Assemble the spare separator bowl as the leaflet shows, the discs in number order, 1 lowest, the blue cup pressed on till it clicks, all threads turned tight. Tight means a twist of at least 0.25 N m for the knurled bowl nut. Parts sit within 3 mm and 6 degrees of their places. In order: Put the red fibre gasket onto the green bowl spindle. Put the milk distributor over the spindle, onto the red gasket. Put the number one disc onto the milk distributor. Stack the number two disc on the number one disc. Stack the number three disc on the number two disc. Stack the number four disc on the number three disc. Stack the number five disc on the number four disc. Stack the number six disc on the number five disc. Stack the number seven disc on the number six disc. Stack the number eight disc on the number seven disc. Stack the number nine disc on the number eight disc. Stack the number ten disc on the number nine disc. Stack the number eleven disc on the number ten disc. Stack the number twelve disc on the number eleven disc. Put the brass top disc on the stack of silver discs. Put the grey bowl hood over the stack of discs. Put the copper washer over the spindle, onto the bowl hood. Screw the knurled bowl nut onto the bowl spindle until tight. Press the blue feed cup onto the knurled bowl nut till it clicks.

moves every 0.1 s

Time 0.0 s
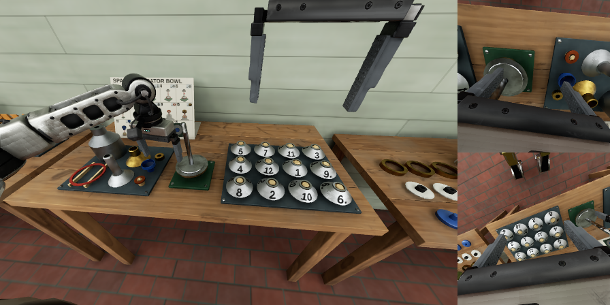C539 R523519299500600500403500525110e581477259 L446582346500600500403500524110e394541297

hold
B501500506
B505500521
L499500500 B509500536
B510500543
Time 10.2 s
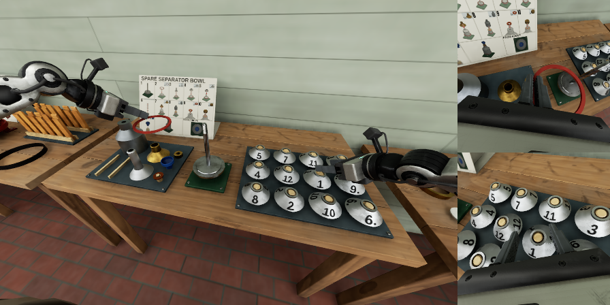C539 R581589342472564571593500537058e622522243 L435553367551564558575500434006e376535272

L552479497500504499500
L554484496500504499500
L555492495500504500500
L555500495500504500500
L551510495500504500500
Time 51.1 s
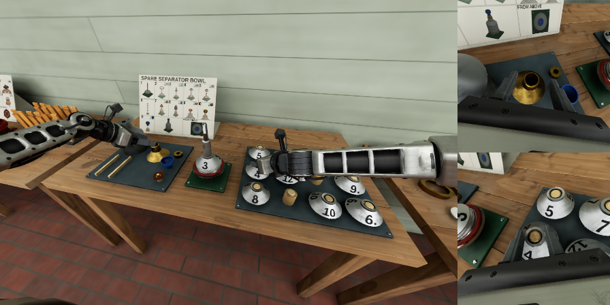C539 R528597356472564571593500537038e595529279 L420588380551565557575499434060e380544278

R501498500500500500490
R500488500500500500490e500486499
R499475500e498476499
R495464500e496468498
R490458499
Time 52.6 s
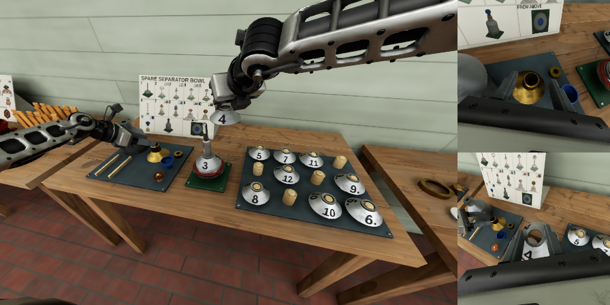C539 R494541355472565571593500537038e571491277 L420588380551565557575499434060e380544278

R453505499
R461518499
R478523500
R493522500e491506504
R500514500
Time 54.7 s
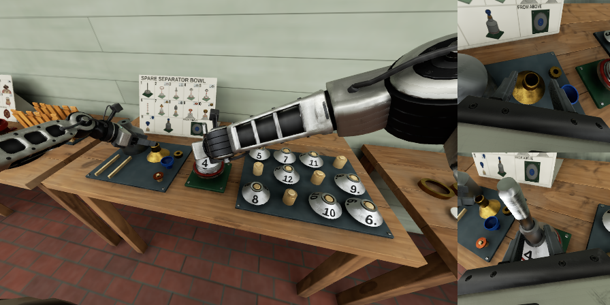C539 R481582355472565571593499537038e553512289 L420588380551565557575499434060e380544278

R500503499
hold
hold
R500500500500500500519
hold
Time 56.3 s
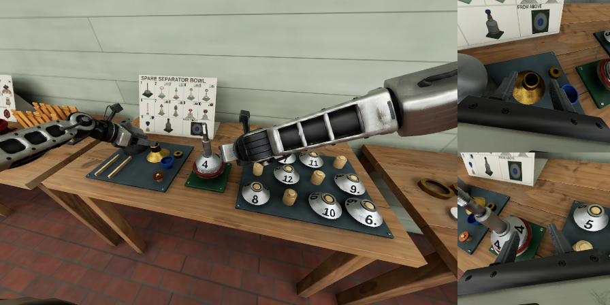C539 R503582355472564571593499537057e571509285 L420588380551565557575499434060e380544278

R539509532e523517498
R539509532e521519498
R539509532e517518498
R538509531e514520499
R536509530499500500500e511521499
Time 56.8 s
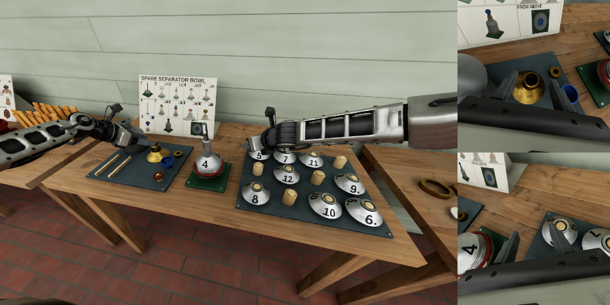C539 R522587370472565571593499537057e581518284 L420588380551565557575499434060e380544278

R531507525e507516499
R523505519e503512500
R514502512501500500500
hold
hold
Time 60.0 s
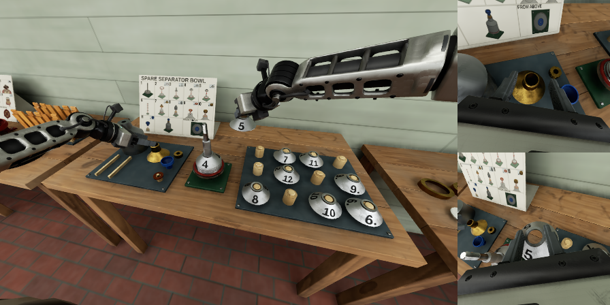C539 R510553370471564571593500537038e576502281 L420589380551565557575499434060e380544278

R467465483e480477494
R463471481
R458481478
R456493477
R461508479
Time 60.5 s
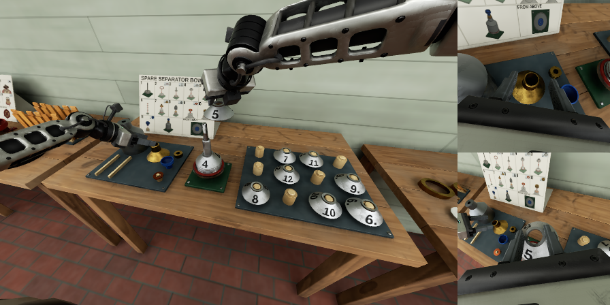C539 R489540359472565571593500537038e563492279 L420588380551565557575499434060e380544278

R469519483
R483523491
R494522497
R500513500
R500505500
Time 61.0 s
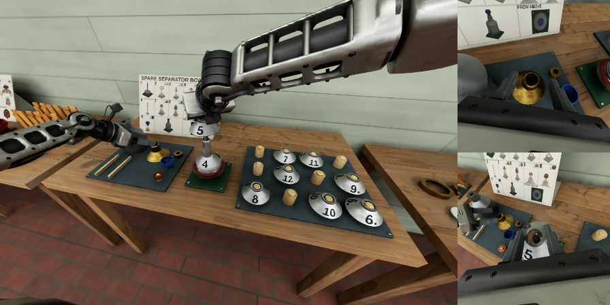C539 R481550355471565571593500538038e556494281 L420588380551565557575499434060e380544278

R500500500
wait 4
R501499501
hold
hold
hold
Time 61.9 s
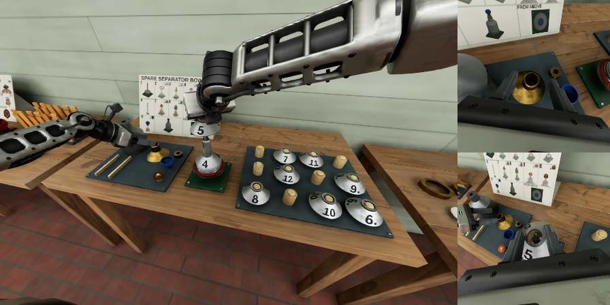C539 R481550355471565571593500538038e556494281 L420588380551565557575499434060e380544278

R499511499
R499524499e495506504
R499533499
R500534499
R500529499
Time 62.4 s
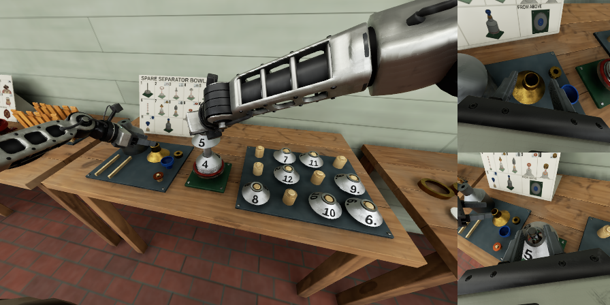C539 R481561355471565571593500538038e555499284 L420588380551565557575499434060e380544278

R500521500
R500518500
R500520500
R500525500e496513505
R501528500e496514505
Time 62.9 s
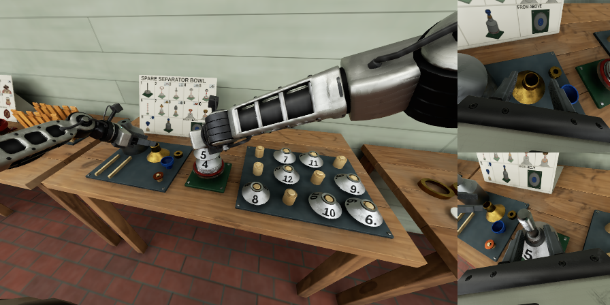C539 R481573355471565571593500538038e554506287 L420588380551565557575499434060e380544278

R500523499
R500516499
R500507500
R500502500
hold
hold
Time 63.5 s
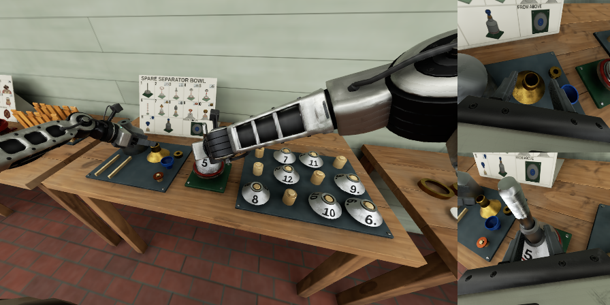C539 R481582355472564571593500537038e553511288 L420588380551565557575499434060e380544278

R500501500500500500520
hold
hold
hold
R502497494
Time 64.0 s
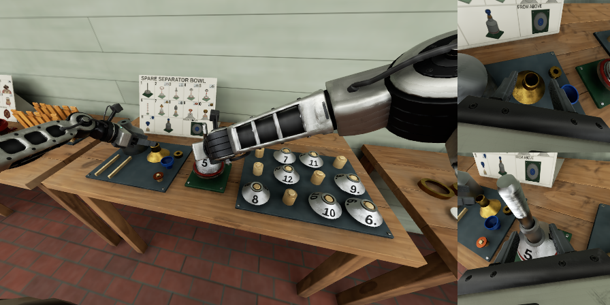C539 R481582354472564571593500537058e553511288 L420589380551565557575499434060e380544278

R506494485
R514491475
R522490467e526483492
R532493468e533484490
R542499477e540492490
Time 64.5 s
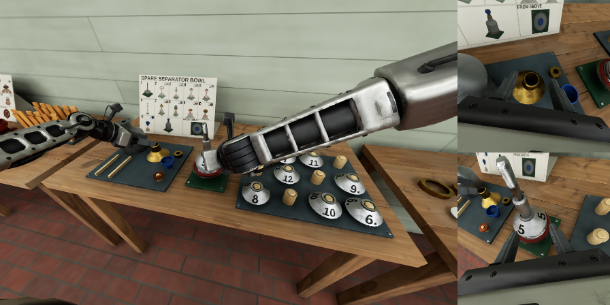C539 R492578340471564571593500538058e565504285 L420588380551565557575499434060e380544278

R549504484e545497488
R551506487499500500500e546499485
R550506487e550507482
R551506487e557520478
R551506487e559529472
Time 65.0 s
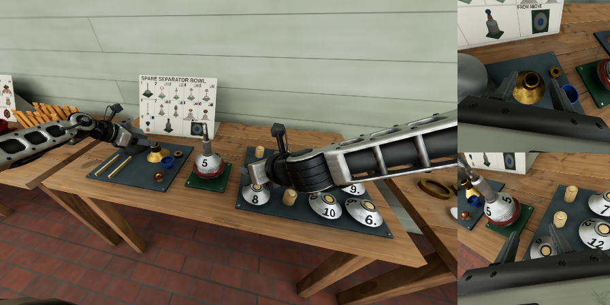C539 R520581332471565571593500537058e591508276 L420589380551565557575499434060e380544278

R551505488e558531464
R551506487e552532458
R551506487e545526453
R551506488e537521450
R551505488e531518447
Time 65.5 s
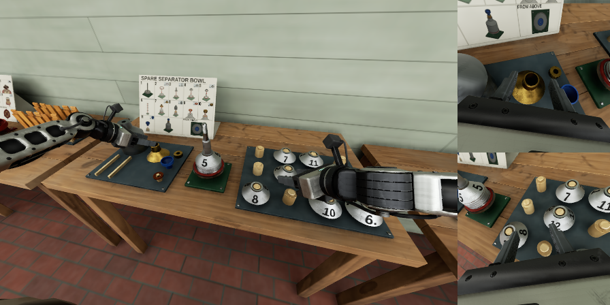C539 R547584325471565571593500538058e618522252 L420588380551565557575499434060e380544278

R551505487e525513446
R551506487e520513445
R551506487e514508447
R551506488e508507452
R550505488e505509454
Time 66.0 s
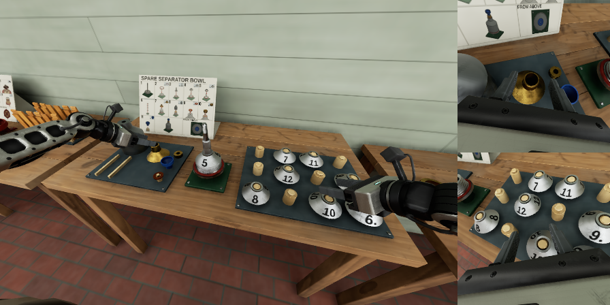C539 R574587318471564571593500537058e627528224 L420588380551565557575499434060e380544278

R550505487e502511457
R550505487
R548506488
R540504490
R530503492
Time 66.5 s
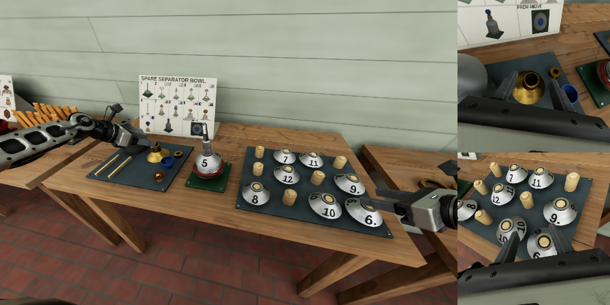C539 R598589311472564571593500537058e626533205 L420589380551565557575499434060e380544278

R518502495
R508501498
hold
hold
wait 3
R499501500
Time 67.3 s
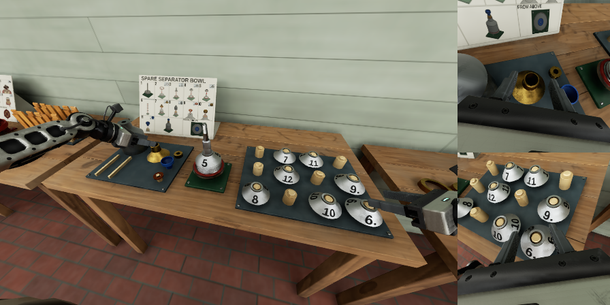C539 R602590310472565571593500537058e626533203 L420589380551565557575499434060e380544278

hold
hold
hold
R499510502
R498518504
R498519504
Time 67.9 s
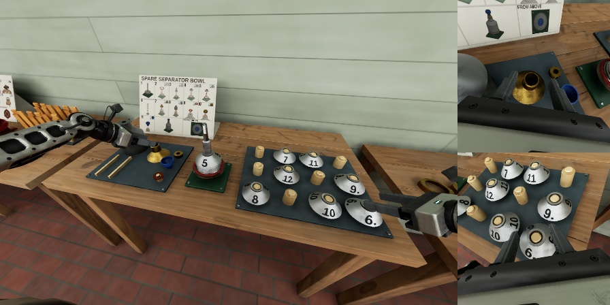C539 R601594311471565571593500537058e627533205 L420589380551565557575499434060e380544278

R499515502
R500509501
R500503500
hold
hold
hold
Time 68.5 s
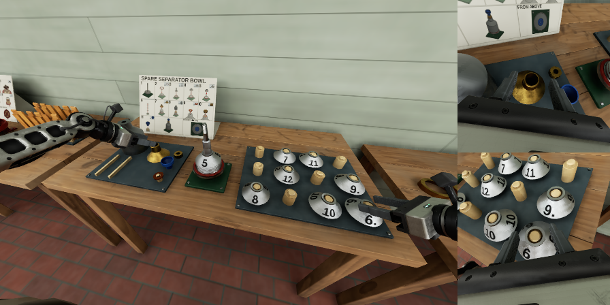C539 R601598311472565571593500537058e627533207 L420589380551565557575499434060e380544278

hold
R500500500500500500460
R500500500500500500460
R500500500500500500460
R500500500500500500490
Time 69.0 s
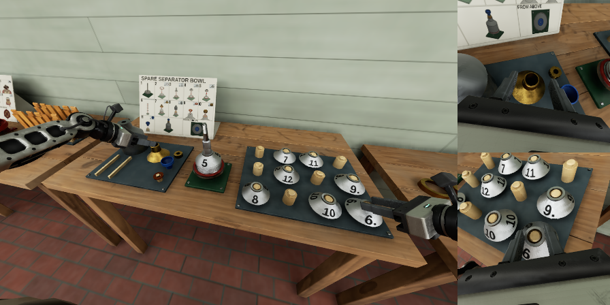C539 R601598311472565571593500537038e627533207 L420589380551565557575499434060e380544278

R500493500500500500490
R500481500500500500490
R495471502
R485466505
R472468510
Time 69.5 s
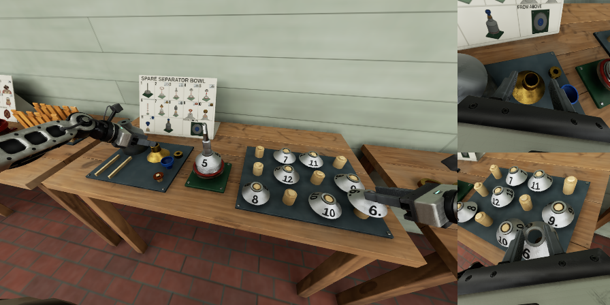C539 R597585313472565571593500537038e627532205 L420589380551565557575499434060e380544278

R460474514
R453478517
R451479518
R452480517e497485542
R452480516
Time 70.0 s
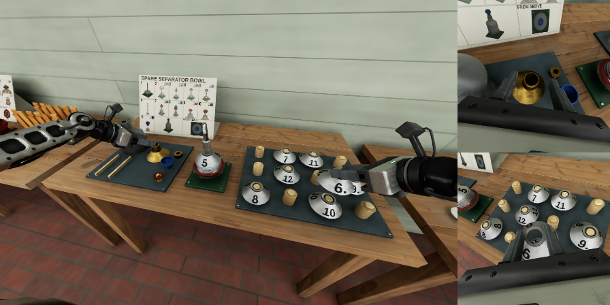C539 R572573322472565571593499538038e627527222 L420588380551565557575499434060e380544278

R452479517
R451479517
R451480517
R452480516e478482547
R452479516e474480545
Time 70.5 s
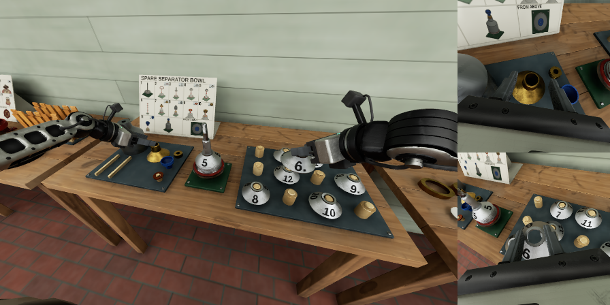C539 R545562332472565571593500538038e620519247 L420588380551565557575499434060e380544278

R452479517e470481543
R451480517e467484541
R451479517e464484537
R452479516e461484533
R452479516e459485530
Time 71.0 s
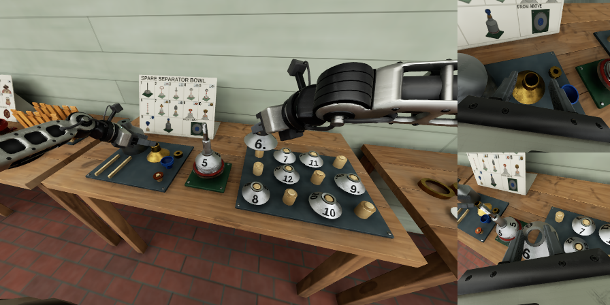C539 R519551341472565570593500537038e601509269 L420588380551565557575499434060e380544278

R452479517e457486527
R452479517e454488524
R451483517e453491521
R450488517e451495519
R451496517e451500517
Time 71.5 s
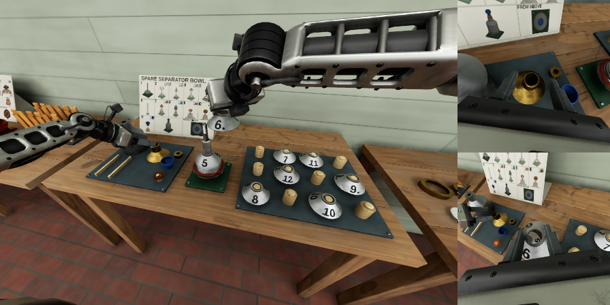C539 R493542351472565570593500537038e577503282 L420589380551565557575499434060e380544278

R454507516
R466516512
R483522506
R496518502
R501509500
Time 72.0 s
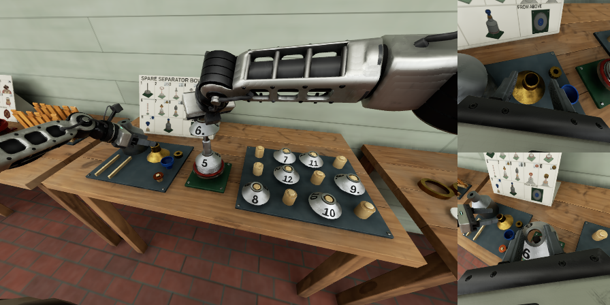C539 R480550355471565571593500537038e562508287 L420589380551565557575499434060e380544278

hold
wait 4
R501500500
hold
hold
hold
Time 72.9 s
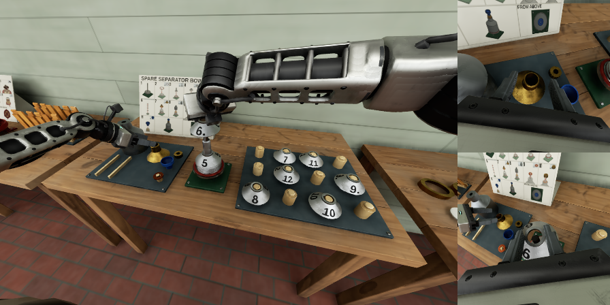C539 R481551355471565571593500537038e562508287 L420589380551565557575499434060e380544278

R499511500
R499522499
R499531499
R500533500
R500528500e498512503
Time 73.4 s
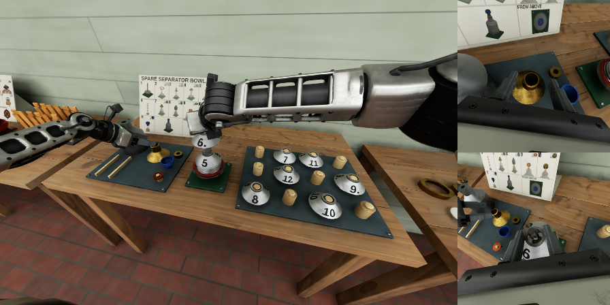C539 R481561355472565571593500537038e562515289 L420589380551565557575499434060e380544278

R500521500
R500517499
R500518499
R500522500
R500526500
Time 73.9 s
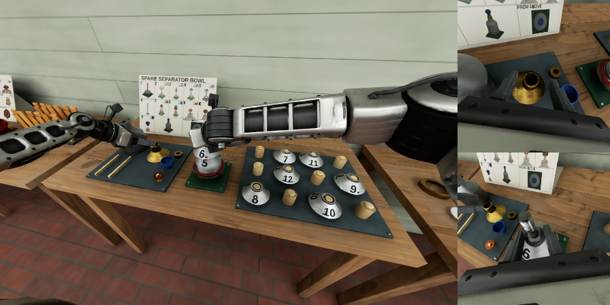C539 R481573355471565571593500538038e561520290 L420588380551565557575499434060e380544278

R500522500
R500514500
R501507500
hold
hold
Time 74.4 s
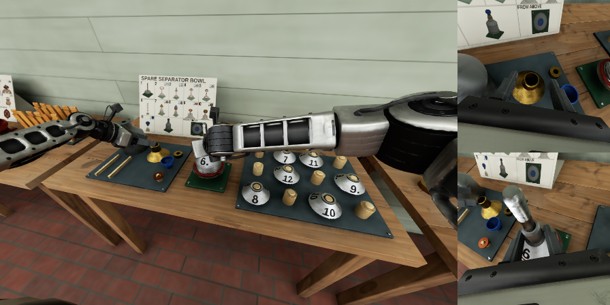C539 R481580355471564571593500538038e561525291 L420588380551565557575499434060e380544278

R500501500500501500520
hold
hold
hold
R501499498e501494499
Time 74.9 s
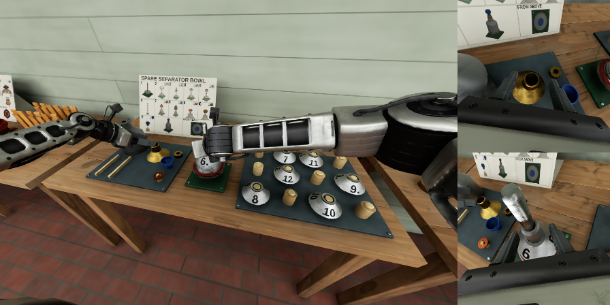C539 R481580355472565571593500537058e561525291 L420588380551565557575499434060e380544278

R505496489
R510492479
R522491475
R534493479
R543500496e539494489
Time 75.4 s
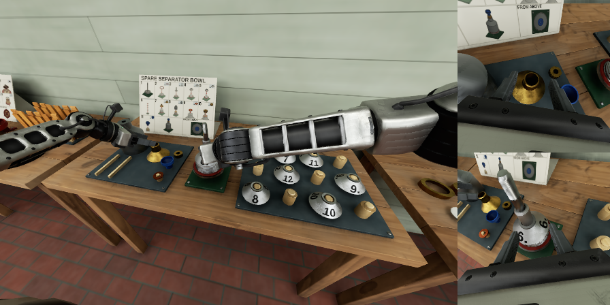C539 R488577346472564571593500537058e572520288 L420588380551565557575499434060e380544278

R548506513
R550509522
R551511523
R551510524e528502486
R550510523e523500487
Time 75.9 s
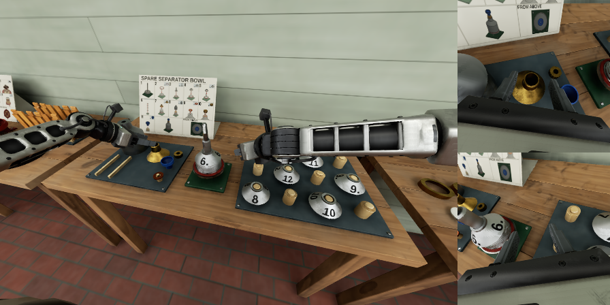C539 R517582355472565571593500537058e590522281 L420588380551565557575499434060e380544278

R550509523e519498488
R550510523
R550509523
R550510523
R549509522e506499495
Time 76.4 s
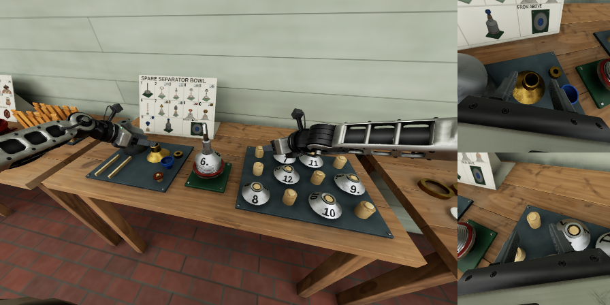C539 R544587367472564571593500537058e598521275 L420589380551565557575499434060e380544278

R546508521e506506496
R536506517e506512497
R525505511
R513503505
R504501502
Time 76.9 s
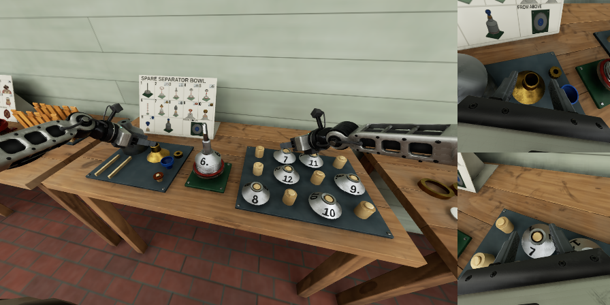C539 R561590374472564571593500537058e601526274 L420588380551565557575499434060e380544278

hold
hold
hold
hold
R498509503
R498517506
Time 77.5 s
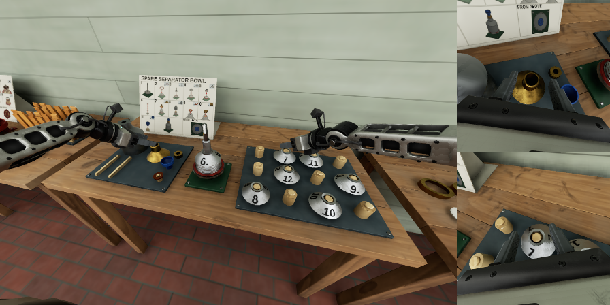C539 R561591375472564571593500537058e600527274 L420588380551565557575499434060e380544278

R498519505
R499515503
R499508501
R500502500
hold
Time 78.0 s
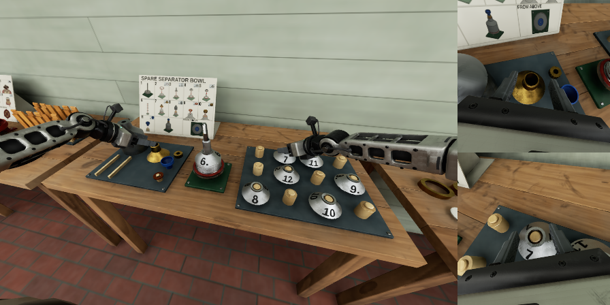C539 R560598376472564571593500537058e598531276 L420589380551565557575499434060e380544278

hold
R500500500500499500460
R500500500500499500460
R501501500500500500460
R500501500500500500490
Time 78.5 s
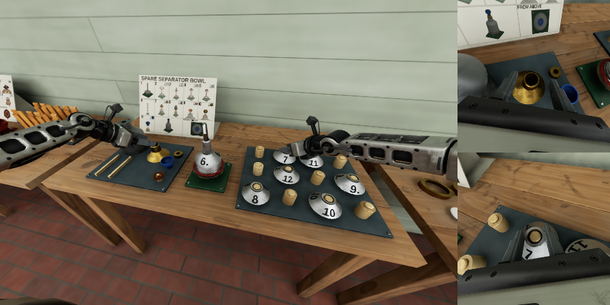C539 R560597376471564571593500537038e599532276 L420589380551565557575499434060e380544278

R500499500499500500490
R500489500499500500490
R499476500
R492466498
R484462496e497467498
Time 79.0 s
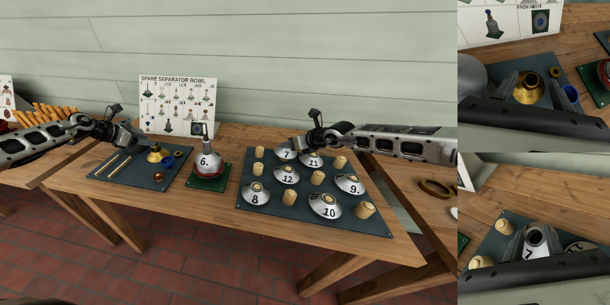C539 R560591376471565571593500537038e599526275 L420589380551565557575499434060e380544278

R472464493e491464501
R462467489e487466502
R458470488e485472503
R457470488
R457470488
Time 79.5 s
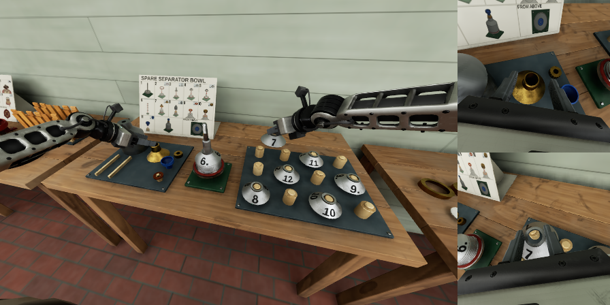C539 R540571371472565571593500537038e593510276 L420588380551565557575499434060e380544278

R457469488
R457470488
R457470488
R458470488e476480502
R457470488e473479501
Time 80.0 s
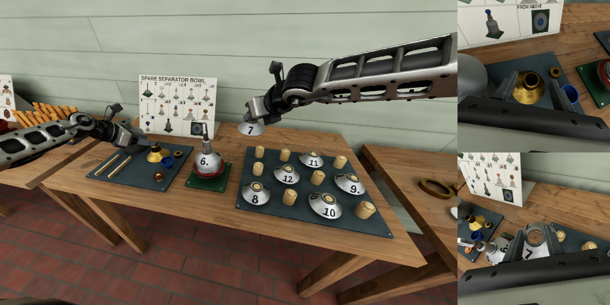C539 R517554364471565571593500537038e582499277 L420588380551565557575499434060e380544278

R457470488501500500500
R457472488
R454479488
R452487487
R454501487
